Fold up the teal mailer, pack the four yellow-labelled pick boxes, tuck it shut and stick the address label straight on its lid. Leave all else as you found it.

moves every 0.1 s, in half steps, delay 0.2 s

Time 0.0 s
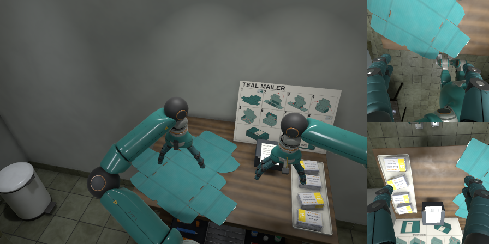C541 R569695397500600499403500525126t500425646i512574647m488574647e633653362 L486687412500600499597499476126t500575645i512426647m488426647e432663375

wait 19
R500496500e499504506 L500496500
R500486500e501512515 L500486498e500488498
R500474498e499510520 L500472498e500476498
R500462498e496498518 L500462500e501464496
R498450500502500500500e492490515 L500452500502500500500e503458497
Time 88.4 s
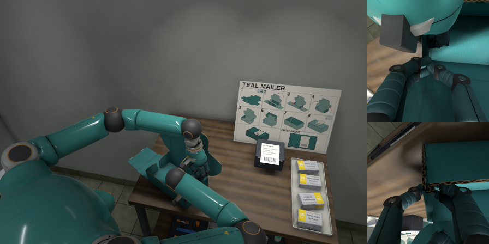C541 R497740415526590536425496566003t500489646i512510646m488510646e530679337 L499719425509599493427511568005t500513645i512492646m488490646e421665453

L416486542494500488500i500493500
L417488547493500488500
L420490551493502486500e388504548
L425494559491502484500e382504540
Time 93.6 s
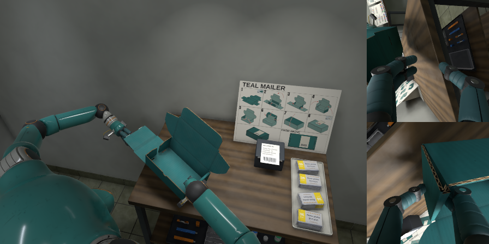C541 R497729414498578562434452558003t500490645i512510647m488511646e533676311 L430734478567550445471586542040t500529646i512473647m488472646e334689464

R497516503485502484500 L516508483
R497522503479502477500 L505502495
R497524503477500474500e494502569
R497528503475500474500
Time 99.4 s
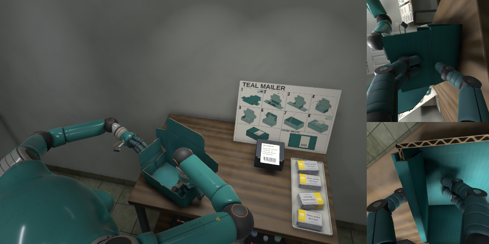C541 R494743418511599506427503568050t500465645i512531646m488534647e525679350 L447727459576520438493597522030t500524645i512477646m488477646e338701460

L520500484501500502500t500509500i500490500m500483500e508516492
Ri500530502 L515500487518496521500t500502500i500497500m500498500
Ri500530501 L512498491524496528500t500503500m500503499
Ri500531501 L512502491524496528500t500499500m500501499
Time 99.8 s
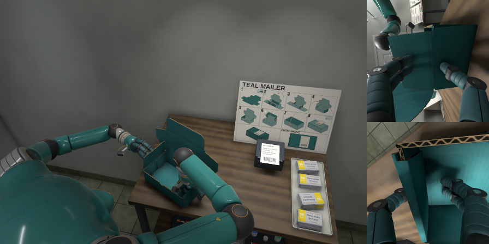C541 R494743418511599506427503568050t500465645i512531646m488534647e525679350 L451727455576517437495598521053t500533645i512466646m488460647e341707457

L512504493524494528500t500494499i500505499m500503499
Ri500531501 L512504493526494529500t500487498i500510499m500507499
Ri500532501 L512506493526494529500t500480495i500517497m500514498
L510508494525496526500t500477493i500520496m500517497
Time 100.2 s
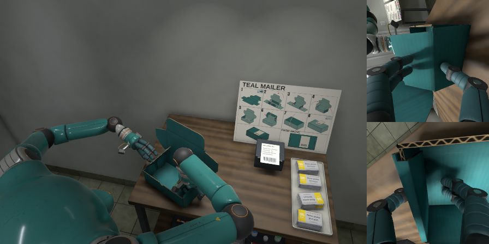C541 R494743418511599506427504568051t500465645i512531646m488534647e525679350 L453727453572541444476591535050t500531645i512466646m488464646e340699462

Ri500533500 L510508494524496522500t500477493i500519496m500514497e517446524
L510510494524496520500t500487496i500511498m500505499
L508508494523496516500t500495499i500504500m500497501
Ri500533500 L507508496520496511500t500501501i500499501m500492503
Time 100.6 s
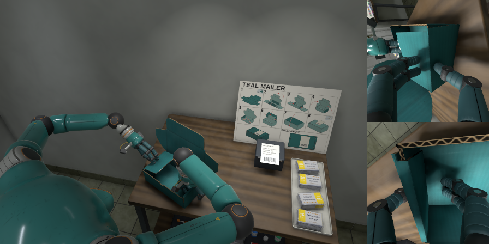C541 R494743418511599506427504568051t500465645i512531646m488534647e525679350 L453729453564563456459576550021t500518642i512479644m488481643e342687468

L505512495518496510500t500506502i500495501m500489502
Ri500530500 L505514497518496510500
L502516499515496508500i500498501
L502512500509498504500t500498501i500504500m500502500
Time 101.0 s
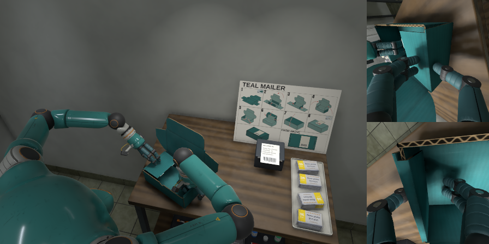C541 R494743418511599506427503568052t500465645i512535646m488534647e525679350 L454731452559574469451564559028t500520643i512476645m488473646e345680470

Ri500528501 L500512500507498504500
L500514500507498506500
L502516500508498508500
Ri500527501 L502518499512498511500
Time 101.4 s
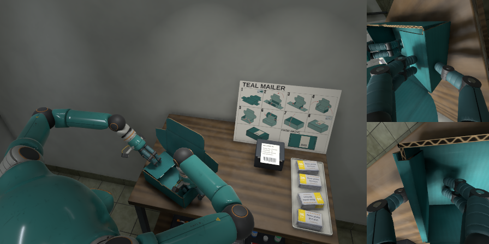C541 R494743418511599507427503568053t500465645i512535646m488534647e525679350 L454732452557578476448558563031t500521644i512473646m488473646e347679471

L505518495518494519500
Ri500526501 L508518494525492526500
L510518492526490529500
Ri500525502 L510518492527490527500i500504500
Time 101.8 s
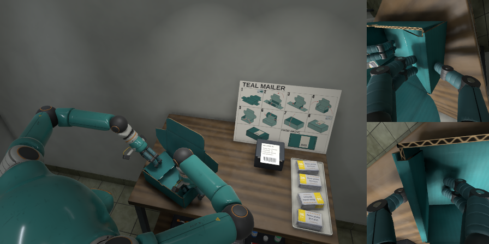C541 R494743418511599507427503568053t500465645i512535646m488534647e525679350 L454733452550585486441546567030t500520644i512473646m488474646e350678472

L510514492527490525500t500499500i500499500
Ri500524502 L510516492528490521500t500503501i500497501m500502501
L508518494527490517500m500503501
L505520495526490512500i500498501
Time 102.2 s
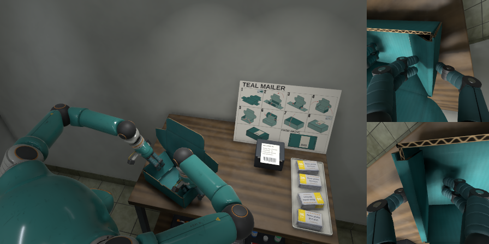C541 R494743418511599507427503568052t500465645i512535646m488534647e525679350 L455735451533594507430520569032t500523645i512475645m488474646e364677473

Ri500524502 L502520499523492507500t500495499i500502500m500501500
L498520500519494505500t500486496i500509498m500507498
Ri500523502 L495518503514496501500t500477492i500516496m500513496
L495516503510498500500t500477491i500517495m500514495
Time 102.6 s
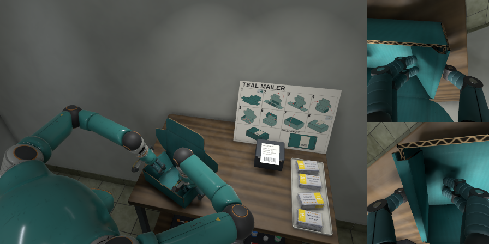C541 R494743418511599507427503568052t500465645i512535646m488534647e525679350 L456738450525593527425501566032t500524645i512474646m488477646e377680472

L494514501506498499500t500478492i500516496m500512496
L494514501504500499500m500511496
L491514502504500499500
Ri500523502 L491516502502500499500i500514496m500511497
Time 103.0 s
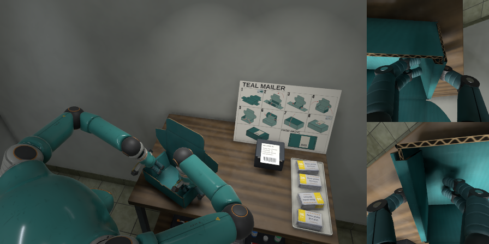C541 R494743419511599507427503568052t500465645i512534646m488534647e525679350 L455739451525591534424497564018t500517643i512481645m488484644e377680471

hold
Lm500512496
hold
hold
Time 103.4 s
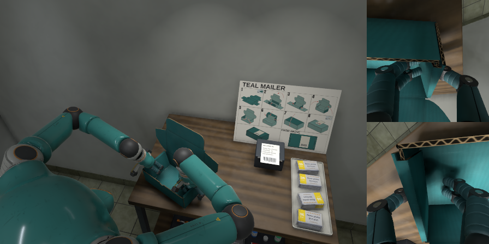C541 R494743419510599507427503568052t500465645i512534646m488534647e525679350 L454739452527589535424498565017t500516643i512480645m488483645e376681472

Ri500522502 L493516503498502500500
L491516502497502497500
L491514502495504497500
L493514503493504496500
Ri500522503 L491514504486508491500
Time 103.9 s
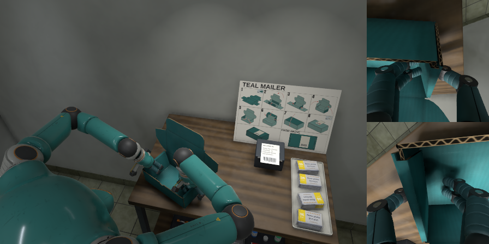C541 R494743419510599507427503568052t500465645i512534646m488534647e525679350 L454739452530589534425501566017t500515643i512480645m488483645e374681472

L491514504481514483500
L491512504478516479500t500486494i500516494m500514495e428490502
Ri500522502 L491510502480514481500
L494510501486510489500t500489495i500518493m500515493
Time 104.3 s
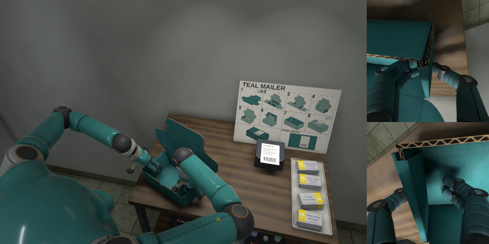C541 R494743419510599507427503568052t500465645i512534647m488534647e525679350 L454739452542588522431515570016t500513642i512479646m488482645e365680473

Lt500488496i500519493m500517493
hold
L497508495498500500500
L499506496t500487496i500509497
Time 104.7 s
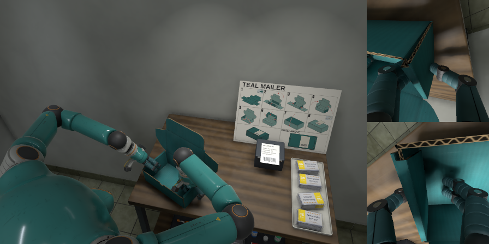C541 R494743419510599507427503568052t500465645i512534647m488534647e525679350 L453740453549586514436525572005t500510641i512488644m488488644e356678473

hold
Ri500523501 L499508496498500501500t500491496i500507497m500509496
L501508496500498510500t500497499i500503499m500504499
L505508495501494521500t500501500i500500499m500500499
Ri500523501 L505508497502492525500t500503500i500498500m500498500
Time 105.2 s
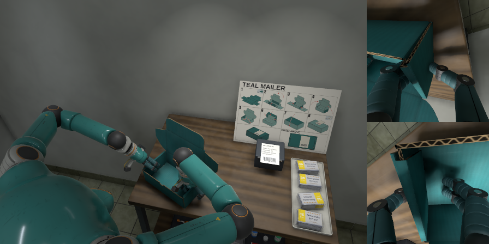C541 R494743419510599507427503568052t500465645i512534647m488534647e525679350 L453740453550586514436525572005t500509642i512488644m488488644e356678473

L506508499504492526500t500503500i500497500m500497500
L506506501504490526500t500503499i500496500m500496500
L506504501504490526500t500512501i500490501m500490501
L505508503499494522500t500516503i500489502m500489502
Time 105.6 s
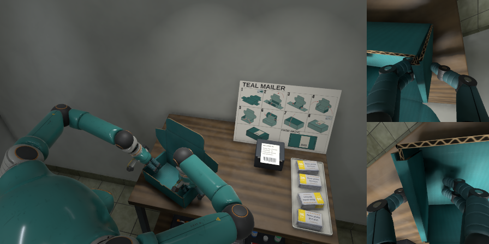C541 R494743419510599507427503568052t500465645i512534646m488534647e525679350 L453740452534592518429513569010t500513642i512486644m488487644e366678473

L505512505495496519500t500512503i500491502m500491502
Ri500522502 L504514507494498519500t500505502m500494502
L505512505492498519500i500497501
L503508505
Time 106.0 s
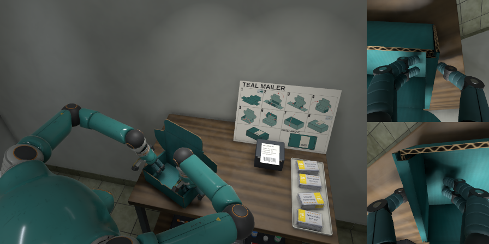C541 R494743418511599507427503568052t500465645i512535646m488534647e525679350 L454741452518597519425501566035t500527645i512476646m488476646e376677472

L501504502497500503500m500499500
L500502502500500502500
Ri500522502 L501502502t500496500i500504500m500505500
Ri500522502 Lt500495500i500505500
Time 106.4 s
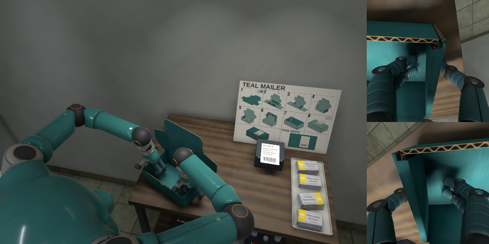C541 R494743419511599507427503568052t500465645i512535646m488534647e525679350 L454743453509598516424497565038t500528645i512473647m488473647e380677472

Lt500495500i500505500m500505500
Lt500495500i500505500m500505500
Lt500495500i500505500m500505500
Lt500495500i500505500m500505500
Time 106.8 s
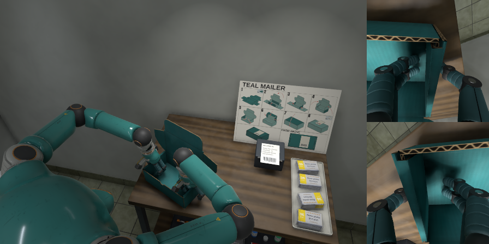C541 R494743419510599507427503568052t500465645i512535646m488534647e525679350 L454743453509598516424496565029t500524645i512477647m488478647e381677472

Lt500495500i500505500m500505500
Ri500521502 Lt500495500i500505500m500505500
Lt500495500i500505500m500505500
Lt500495500i500505500m500505500
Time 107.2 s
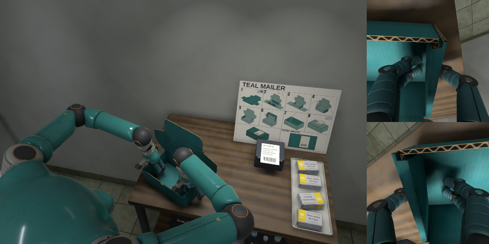C541 R494743419510599507427503568052t500465645i512535646m488534647e525679350 L454743453509598516424496565018t500518645i512483647m488483647e381677472

Lt500501500i500506500m500505500
Lt500501500i500506500m500505500
Lt500499500i500501500m500501500
Lt500489496i500506497m500506497
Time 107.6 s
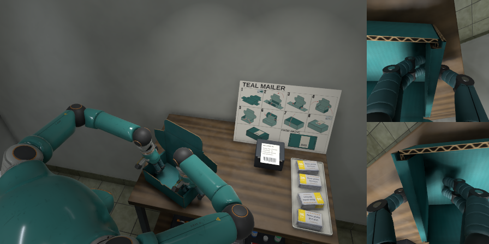C541 R494743419510599507427503568052t500465645i512534646m488534647e525679350 L454743453509598516424496565009t500515646i512489647m488489647e381677472

Ri500521503 Lt500480491i500511494m500511494
Lt500476487i500517491m500516491
Lt500478488m500516492
hold
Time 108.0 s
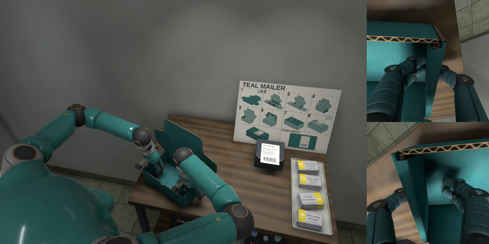C541 R494743419510599507427503568052t500465645i512534646m488534647e525679350 L454743453509598516424496565005t500512645i512491646m488491646e381677472

Ri500522502
hold
L502500500499500498500
L500498502494502490500
L497498503490506481500
L497498503487506476500
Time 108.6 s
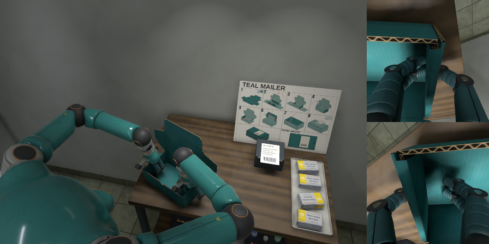C541 R494743419510599507427503568052t500465645i512534647m488534647e525679350 L454743453509598515424497565004t500512645i512491646m488491646e380677472

L497498503485506474500
Ri500523501 L498496501485506474500
L500496502487506476500
L500496502493504486500
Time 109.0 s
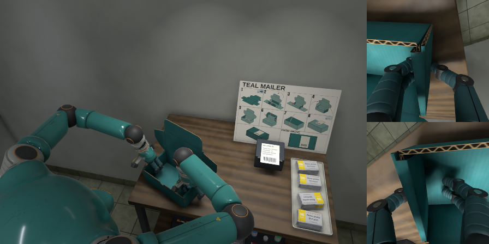C541 R494743419510599507427503568052t500465645i512534647m488534647e525679350 L454743453528596505428517568004t500511644i512490646m488490646e365679473

Lt500480490i500518491m500518491
hold
hold
L501496496508500492500
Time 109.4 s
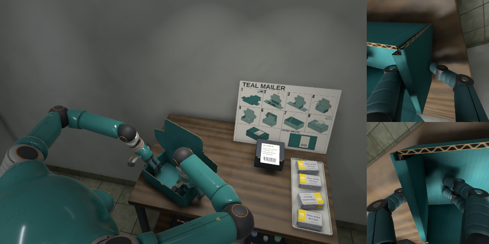C541 R494743419510599507427503568052t500465645i512534646m488534647e525679350 L454743453536593500432526568004t500510644i512490646m488490647e362679473

L497494493520500486500
L496492491524498485500
L496490491522498485500
hold
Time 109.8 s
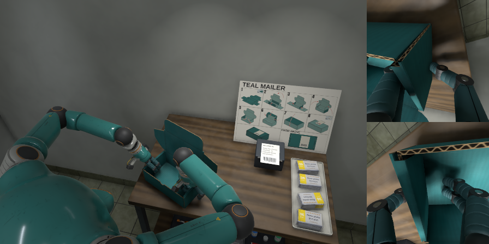C541 R494743419510599507427503568052t500465645i512534646m488534647e525679350 L453742453542590511433523570004t500511644i512490646m488490647e359680472

L501498496505500495500
L502498499
hold
R500518500 L502498499500500500500
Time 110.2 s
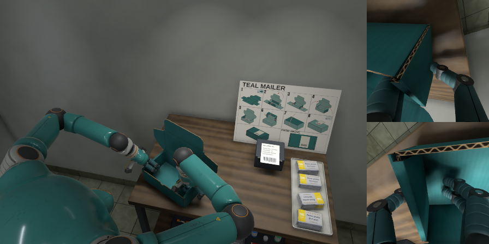C541 R494743419510599507427503568052t500465645i512534646m488534647e525679350 L453741452546587517433521571004t500511644i512490646m488491647e358682472

R497482503499500498500 L502502499503498505500
R490436508500496500500 L505504497508494508500
R489402510504496501500i500504500e506444512 L502508499512492511500
R487400511503496503500t500504500i500505498m500496500 L500510498511492513500
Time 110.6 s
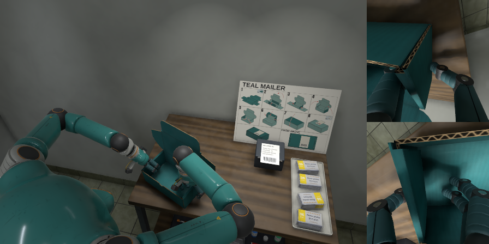C541 R493736420509599507426502567062t500465645i512554648m488534647e525676351 L453741452543588520431517570004t500511644i512491646m488491646e361682472

R480432526501496506500i500501498m500495500
R472468543500498510500t500499500i500499499m500495500 L500506500503498503500
R466486550497500512500i500496500m500495500
R465488552497500512500i500495500m500495500
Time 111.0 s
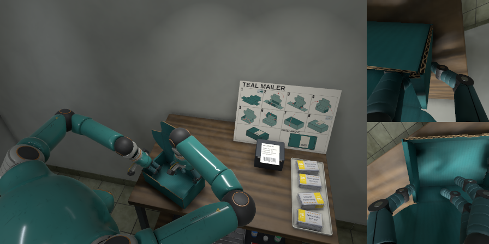C541 R489721424505599509424498565058t500467645i512556647m488530647e525668353 L453742452537589526428510569004t500511645i512491646m488491646e366683472

R466488550499500512500i500495500m500495500 L498502500
R466490548499500512500i500496500m500495500
R465494545500500510500i500495500m500495500
R463500545501500506500i500495500m500495500
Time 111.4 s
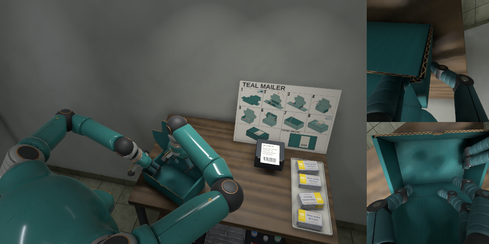C541 R481718436495600507425492565055t500464645i512550647m488524647e517668366 L453743452536589526428509569004t500511645i512491646m488491646e367684472

R464506541i500495500m500495500
R464510539i500495500m500495500
R464512539i500495500m500495500
R462512538i500495500m500495500
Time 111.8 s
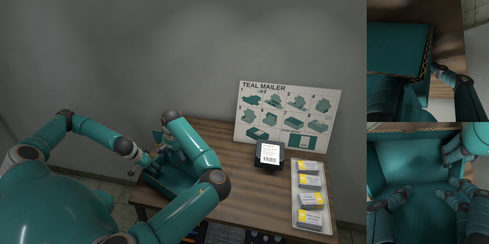C541 R474718444492599507425490565050t500464645i512545647m488519647e512668372 L453743452536589526428509569004t500511645i512491646m488491646e367684472

R462512538i500495500m500495500 Li500516493
R464510539i500495500m500495500
R464510539i500495500m500495500
R467510535i500495500m500495500
